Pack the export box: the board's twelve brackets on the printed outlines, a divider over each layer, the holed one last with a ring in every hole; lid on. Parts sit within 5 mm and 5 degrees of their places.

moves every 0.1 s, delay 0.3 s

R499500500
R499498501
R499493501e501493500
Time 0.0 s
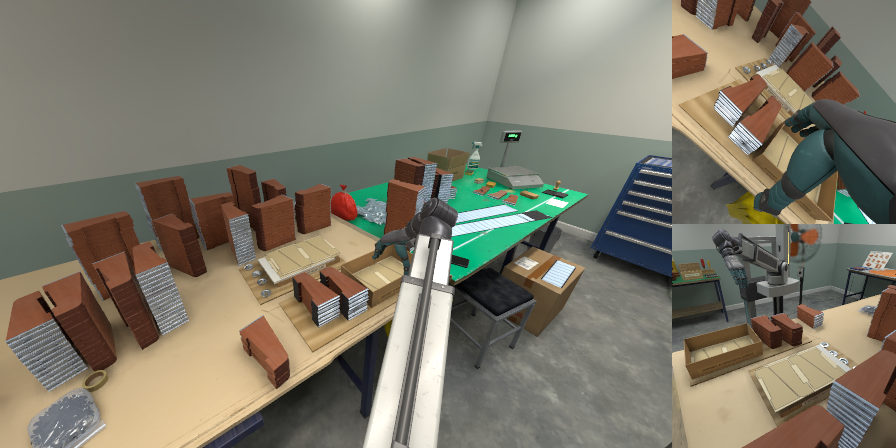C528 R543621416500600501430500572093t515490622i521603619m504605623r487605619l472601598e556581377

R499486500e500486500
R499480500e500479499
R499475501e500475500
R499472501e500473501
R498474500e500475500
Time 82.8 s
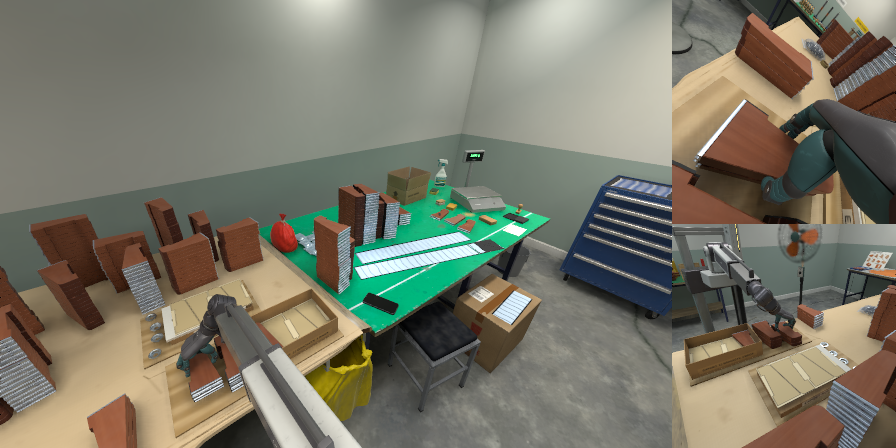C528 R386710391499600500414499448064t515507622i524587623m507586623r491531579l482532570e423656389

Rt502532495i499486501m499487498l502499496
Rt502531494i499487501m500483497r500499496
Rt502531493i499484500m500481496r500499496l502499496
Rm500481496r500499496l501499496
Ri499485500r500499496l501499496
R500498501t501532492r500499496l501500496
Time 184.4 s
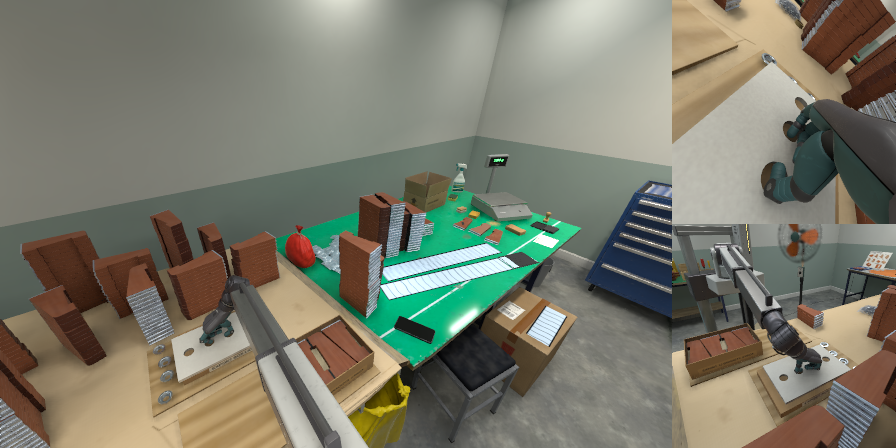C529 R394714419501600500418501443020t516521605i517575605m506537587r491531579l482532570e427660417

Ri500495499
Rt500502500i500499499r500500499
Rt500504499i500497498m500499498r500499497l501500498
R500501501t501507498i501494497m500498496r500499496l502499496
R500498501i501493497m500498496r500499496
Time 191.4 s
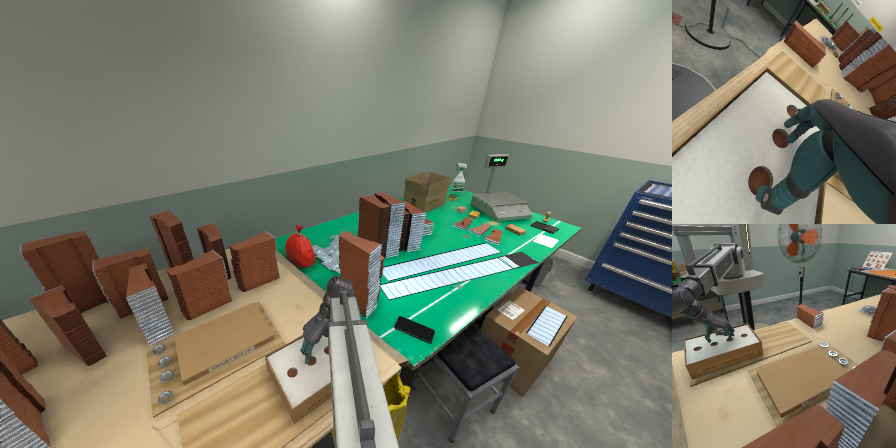C529 R492696395507600501419506442086t516494622i522602620m505589624r491531578l482532570e510642389

R485499497t499506500i500495502m500493500
R470499494t500509500i500492502m500490500
R456499491499500501500t500510500i500491503m500490500
R447498490t500511500i500491502m500490500
R443498489500501502500t500511500i500492501m500490500
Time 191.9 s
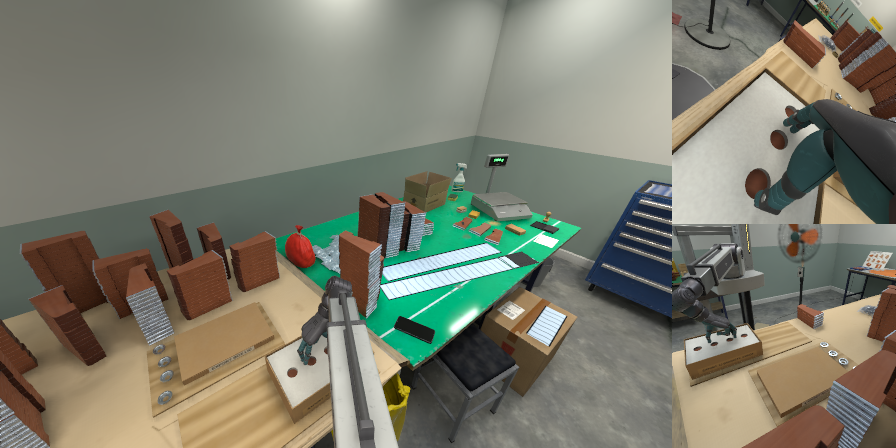C529 R487696394507600501419506442089t515495622i524599620m506599623r491531578l482532570e505641387

R442498489500501502500t500510500i500492501m500495500
R442498489t500507500i500494500m500495500
R443498489500500502500t500501500i500499500m500499500
R443498489i500498500m500496500r500500498l501500500
R442498489499500502500t500496500m501498500r499500500l500500501
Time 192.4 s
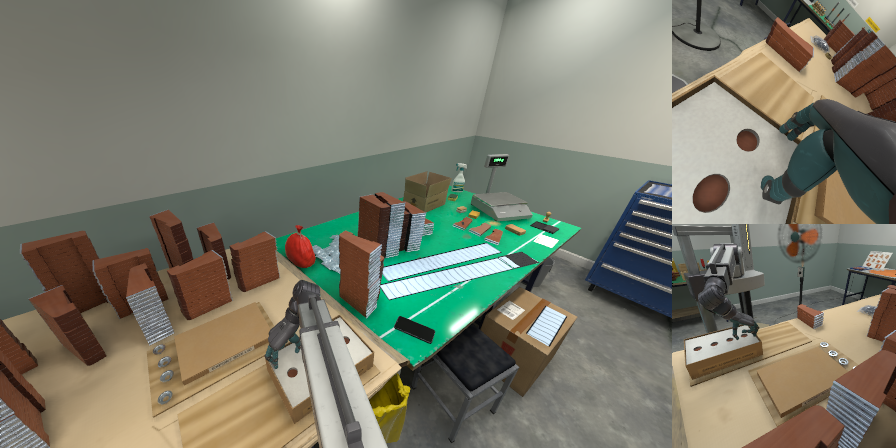C529 R462695388505600501419505442062t515510622i524587623m506586623r491531578l482532570e486641383

R442498489499500502500t499500500i500497500r499500500
R443498489t500502500i500499500m500499500r500499500
R443499489500501503500t500507499i500498500m500496499r501499498l501500499
R442499489t500502500i500499500m500499500r500500499l501500501
R442498489499500502500t500503500i500498500m500499500r500500499l501500500
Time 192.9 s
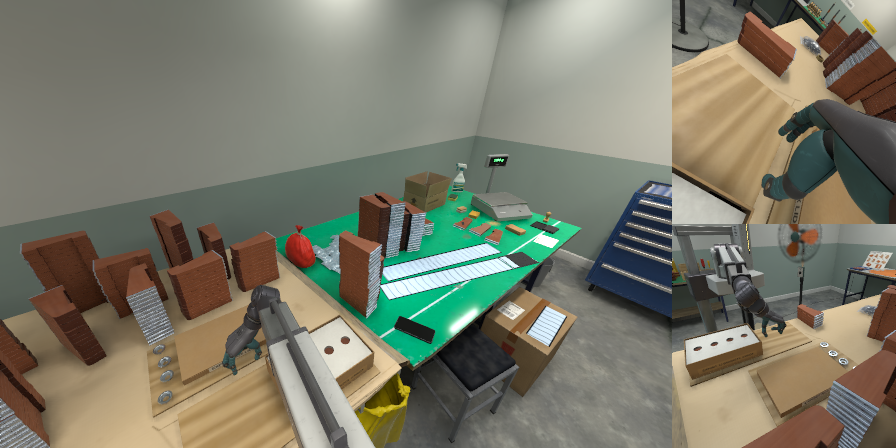C529 R427694381504600500419503442057t515511622i524582623m507582623r491531578l482532570e455641378

R443498490499500502500t500499500i500501500m500502500r500501500l500500501
R443498490i500501500
R443499489500501502500
R444504489500500503500
R449512490r500499500
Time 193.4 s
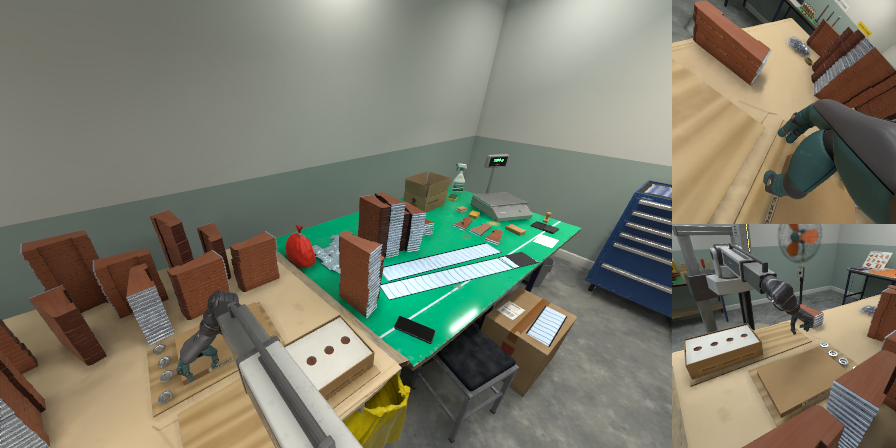C529 R399693375501600499419501442051t515515622i524581623m506581623r491531578l482532570e434641375

R465529494
R482543498
R494540500
R499530501
R501516501500501501500
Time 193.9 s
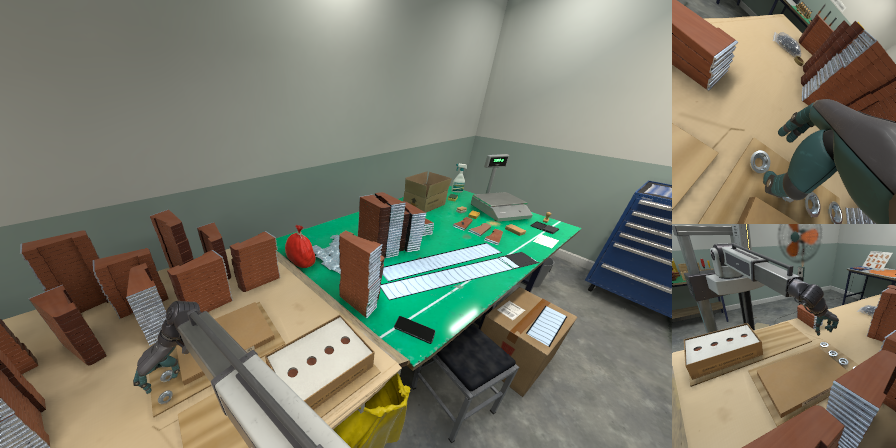C529 R371702369499600499419499442053t515514622i524582623m506582623r491531578l482532570e410651372

hold
hold
hold
hold
hold
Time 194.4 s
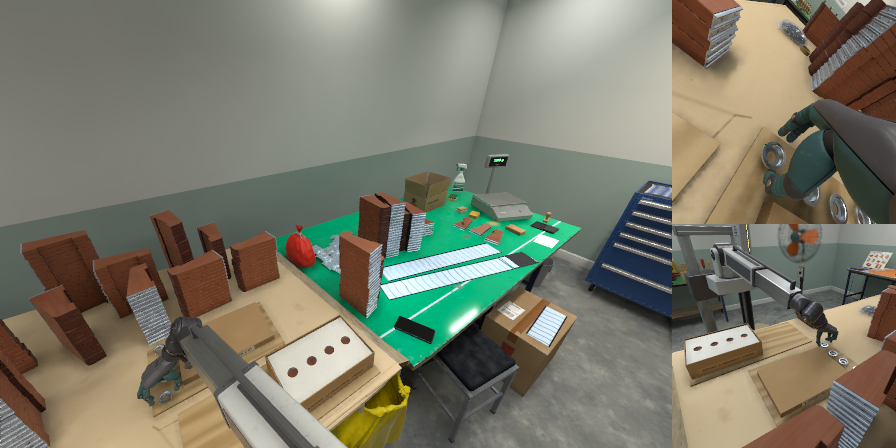C529 R370713369498600499418498443053t515514622i524582623m506582623r491531578l482532570e410658372

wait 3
R501506501t500503500i500497500m500497500
R501511501t500504500i500496500m500495500
R501508501i500496500m500495500
Ri500496500m500495500
R500500500t500501500i500495500m500495500
R500500500t500502500i500494500m500495500
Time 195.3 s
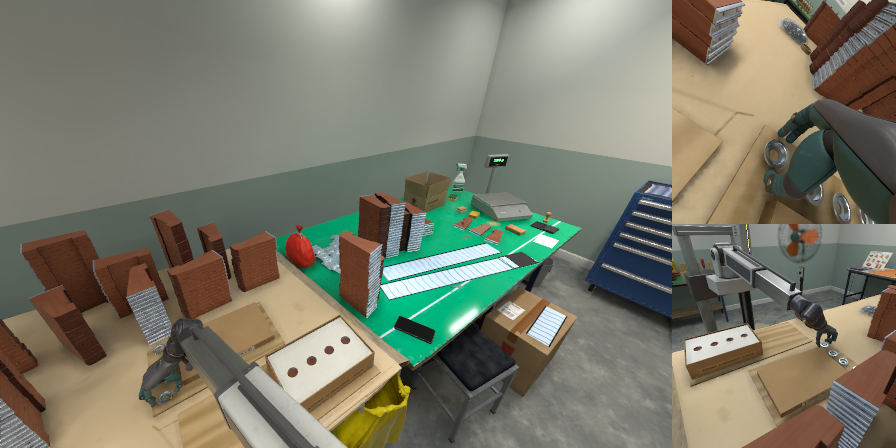C529 R370715369498600499418498443049t515516622i524579623m506579623r491531578l482532570e410661372

Rt500502500i500494500m500495500
Rt500503500i500494500m500495500
Rt500499500i500499500m500498500
Rt500505499i500498499r500500499
Rt500511498i499496499m500497499r500499496l501500497
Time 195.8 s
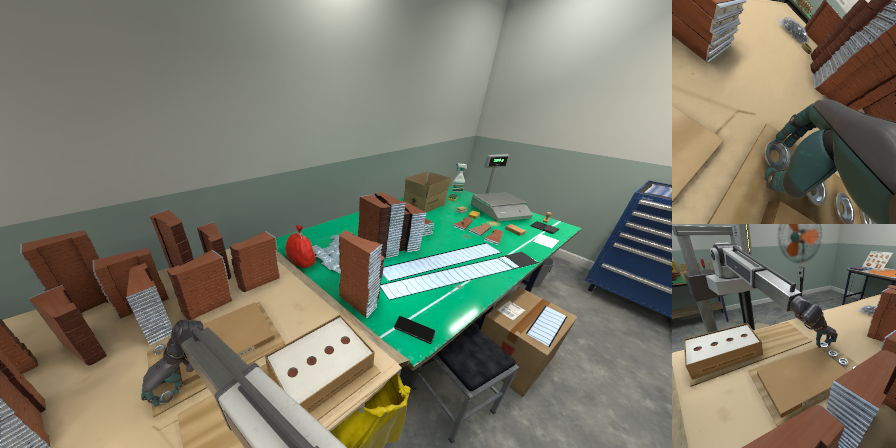C529 R371716369498600499418498443039t515518622i524572623m506572623r491531578l482532570e410661372

Rt501514497i499494499m500495498l502499496
Rr500499496
R500498501t501513498i499492499m500494498r500499496l502500496
R500494501t501508499i500493499m500496499r500499496l502500496
R500489501r500499496l501499496
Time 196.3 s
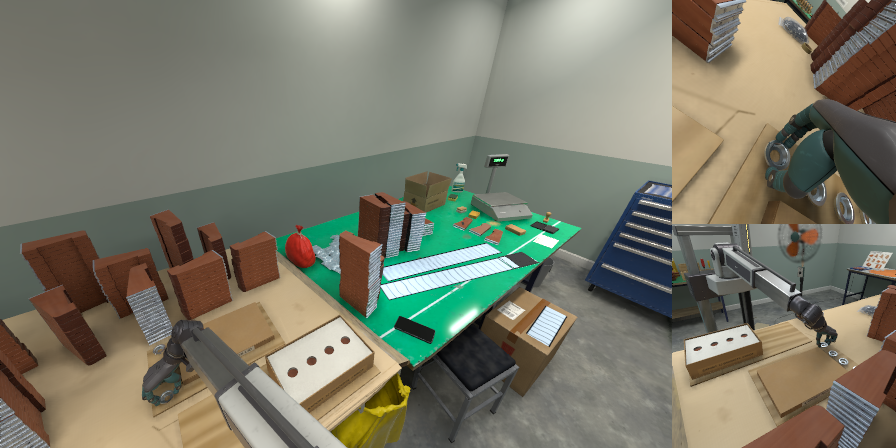C529 R371716369498600499418498443036t515520622i524571623m506570623r492530575l483531567e410661372

R501478501t501509498i499494499r500499496l500499496
R502466501r500499496
R507455501r500499496
R516451502r500499496l501501498
R535465504
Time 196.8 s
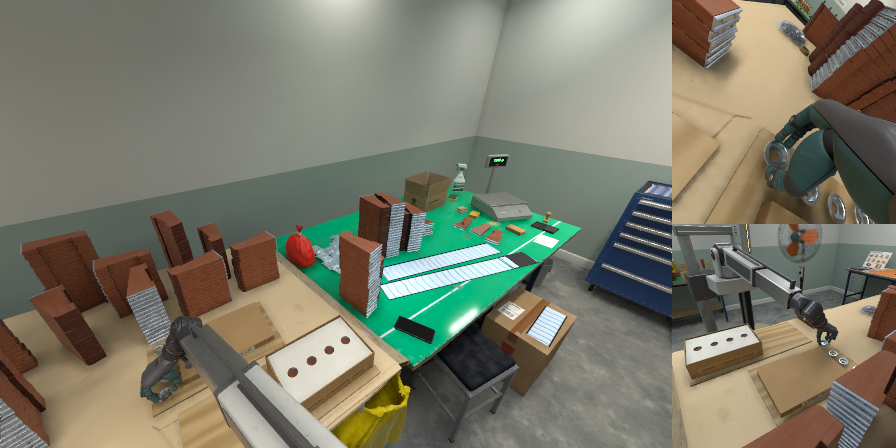C529 R371710369498600499418498443036t515519622i524570623m507570623r492529571l484530561e410656372

R551484506t501511498m499495499r500500497
R559496507t501513498i499493499l500500499
R561501507t501513497r500500497
R561503507m500495498
R561503507i499492499r500501498
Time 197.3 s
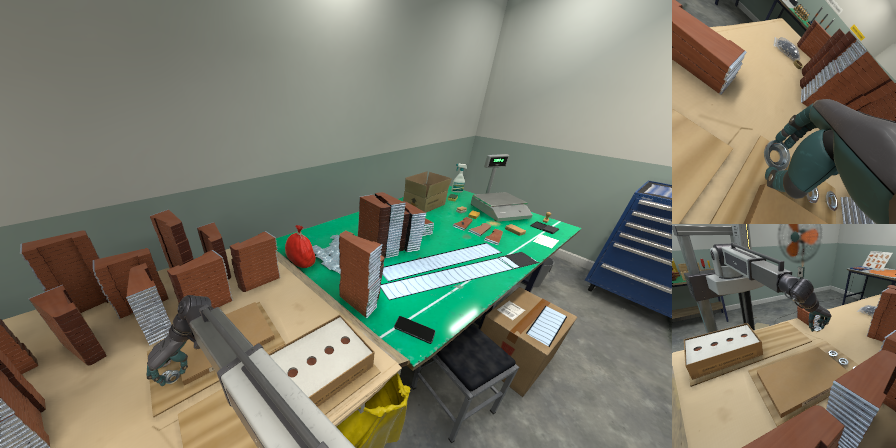C529 R385691370498600499418498443036t515519622i524570623m506570623r492528567l484531558e424640372

R562504507m500494498
R562504507
R561503507
R561503507
R561503507
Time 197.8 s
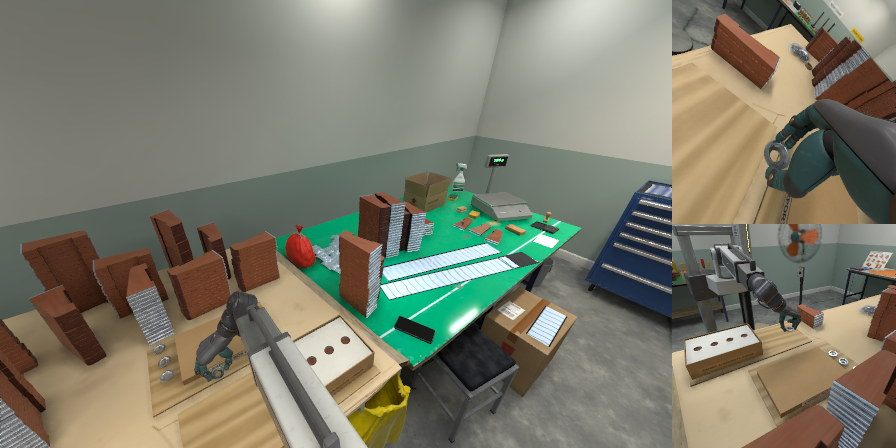C529 R421692374497600499418497443036t515520622i523570623m506570623r492529565l483531556e459640373

R560503507
R559503507
R556504507
R543506505
R529507504
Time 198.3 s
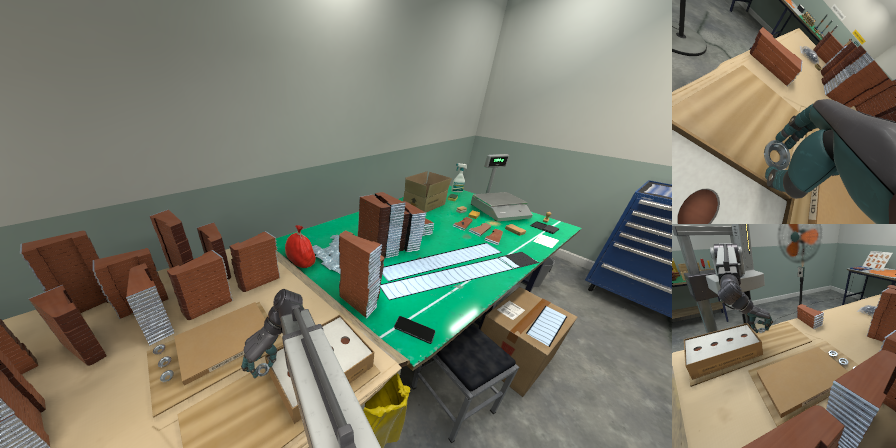C529 R451693377497600499418497443036t515520622i523570623m506570622r492529565l483531557e482641374

R514505502
R504502501t500511498i500493499m500496499r499500498
Rt500509498i500494499
Rm500497499
hold
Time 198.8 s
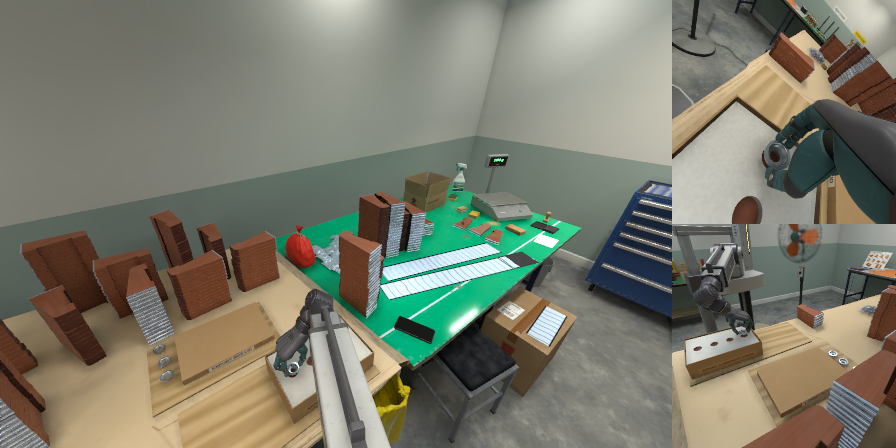C529 R471695379498600499418498443036t515520622i523570623m506570622r492529564l483531556e498642375

Rl501500501
hold
R499501501
hold
R499500501
hold
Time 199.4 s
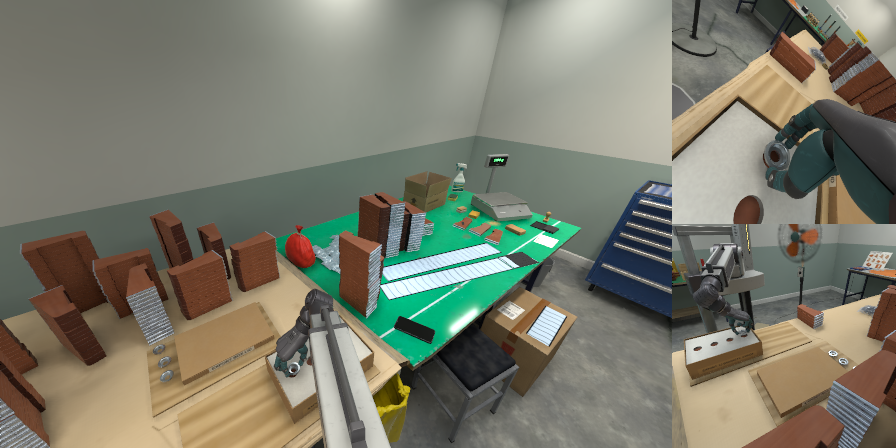C529 R471696379498600499418498443036t515519622i524570623m506570623r492528564l483531556e498642375

hold
R497504501
R496507500
R497506500
R499504501
R499502501
hold
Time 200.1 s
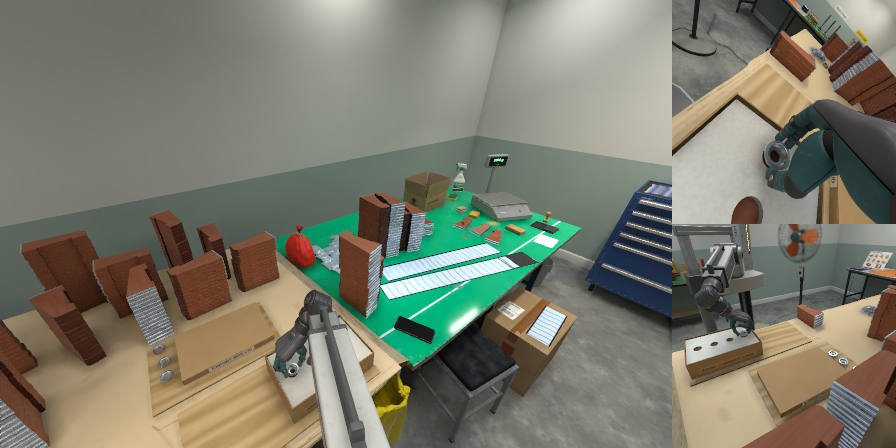C529 R470697379498600499418498443036t515519622i524570623m506570623r492528564l483531556e497644375

Rt502509499i499494499r500501499
hold
Rt501507499i499496499m500497499l500500501
Rt500503500i500499500m500499500r500500499
R500500500500501500500t499500500i501500500m500501500r500499500l500500499
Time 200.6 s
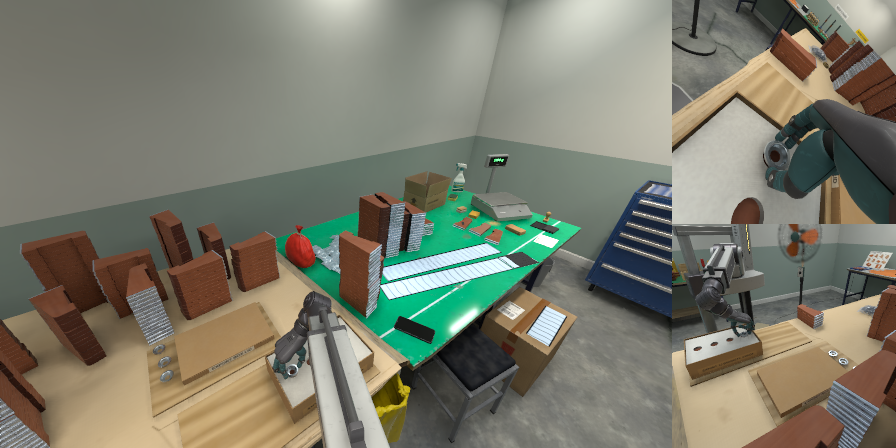C529 R470698380498600499418498443036t515519622i524570623m506570622r492529564l483531556e497644375

Rt499500500i500501500l501500500
Rt500499499m500501500
Ri500501500m500501500
R499499501t500497500i500503500m500503500
R499493501t500494500i500508500m500508500r500500503l500500503
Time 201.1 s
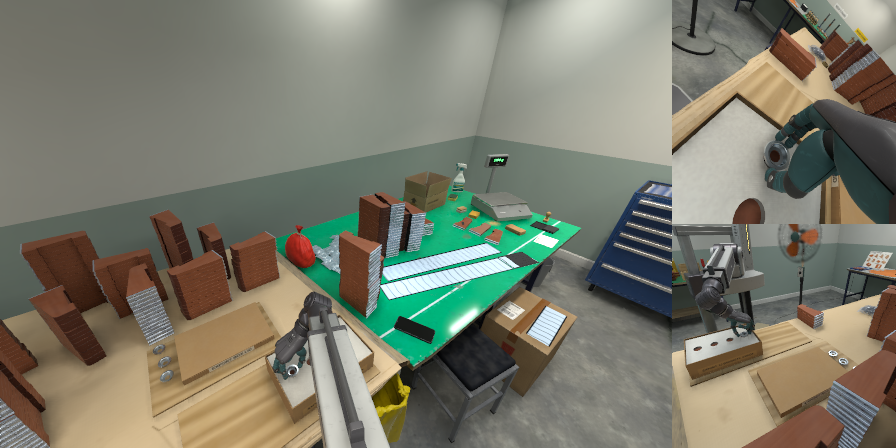C529 R470698379498600499418498443039t515518622i524572623m506571623r492528565l483531556e497644375

R497488501500499500500i500509500m500509500r500500505l500500508
R487485501500502500500t500498500r499502508l500500506
R474484503500506500500t500501500r499501506l499501509
R458491504500509500500
R447498504500512500500r500501503l500501505
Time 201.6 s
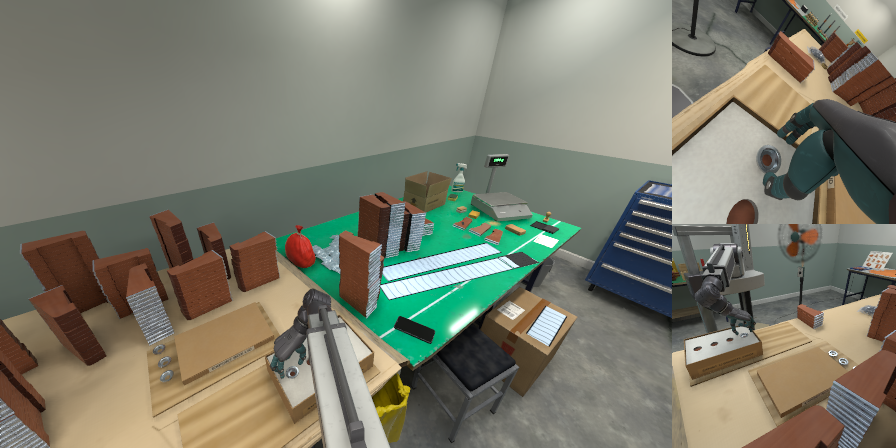C529 R468693380498600499417498444054t515512622i524581623m506581623r492529571l483530562e495641375

R443501504500513500500r500501502
R442501504500513501500r500501502l501501502
R442501504500514501500r500501502l500501502
R442501504501514501500l500501502
R442501505501514501500
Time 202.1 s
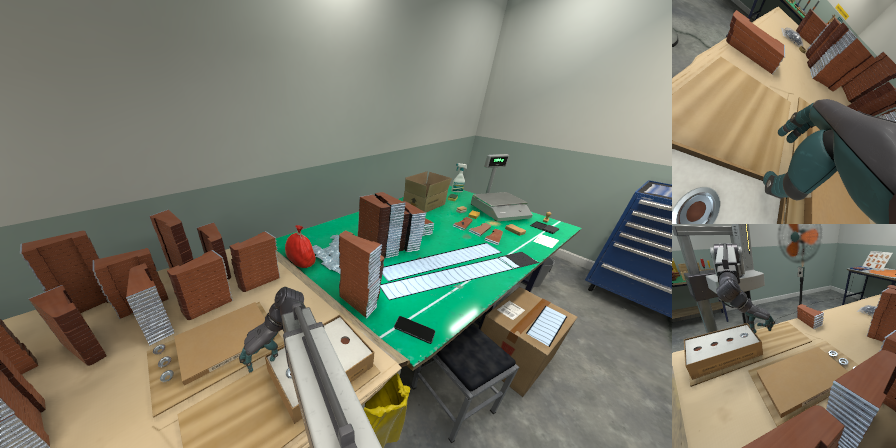C529 R441691381499600499407499463053t515514622i524582623m506581623r492530577l482531569e475639373

R442502505500513501500
R442502505500513501500
R443502504501514501500
R443501504501514502500
R442501504501513501500
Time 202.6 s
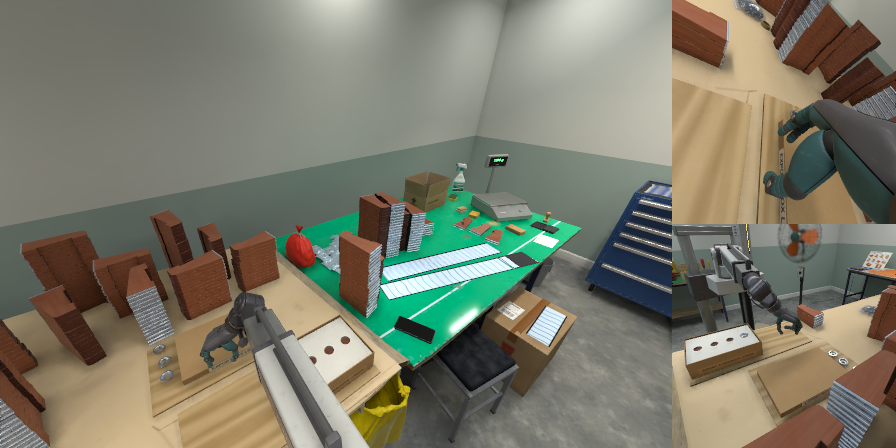C529 R409691383499600499401499487053t515514622i524582623m506581623r492531578l482532570e451639371

R442502505500513501500
R443503505500514501500
R445508504501513501500
R449516504501512501500
R466531503501508501500
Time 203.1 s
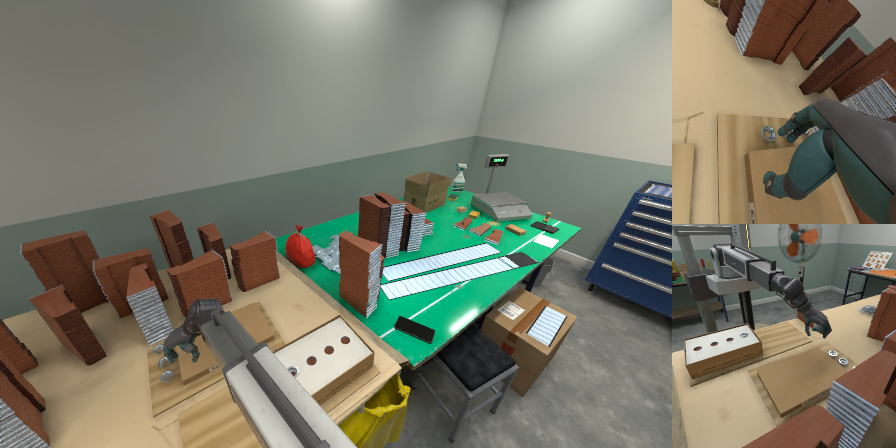C529 R378692385498600499401499513053t515514622i524582623m506581623r492531578l482532570e424640368

R484543502501504501500
R495540501
R499530501
R501516501
hold
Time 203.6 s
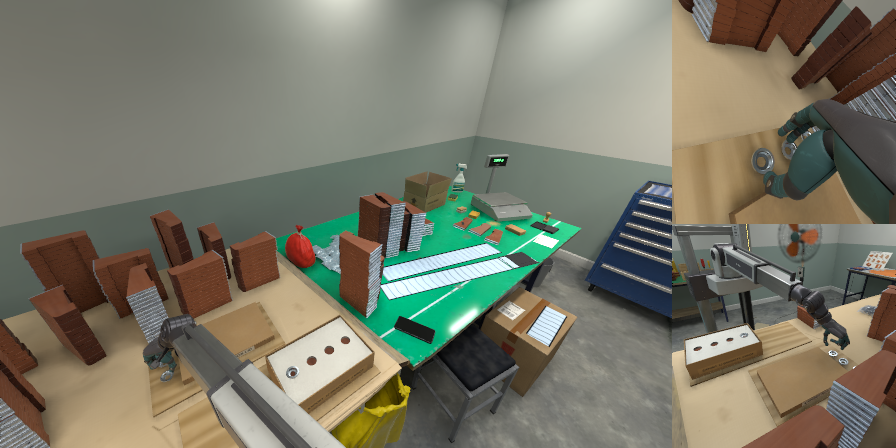C529 R362708386498600500403498525053t515514622i524582623m506581623r492531578l482532570e410655366

hold
hold
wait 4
R500506500t500502500i500498500m500497500
R500511500499500500500t500504500i500496500m500495500
R500509501
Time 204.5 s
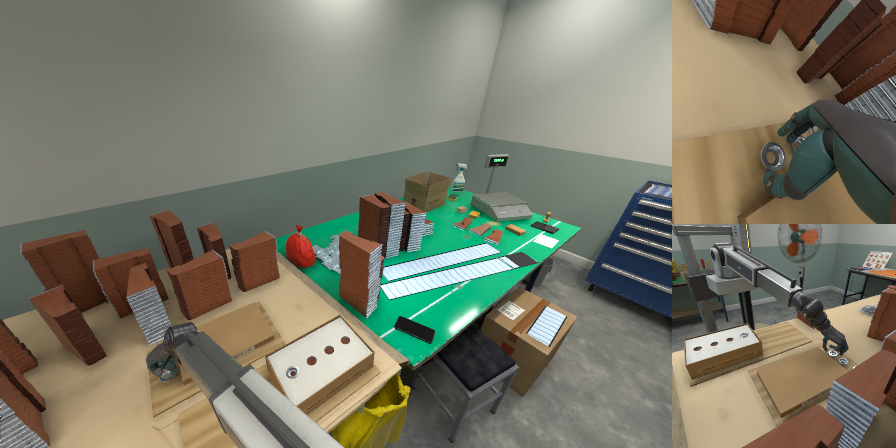C529 R362712386497600501403497525053t515514622i524582623m506581623r492531578l482532570e410658366

Rt500503500i500496500m500495500
Ri500495500m500495500
Ri500494500m500495500
Rt500502500i500493500m500495500
Rt500503500i500493500m500495500
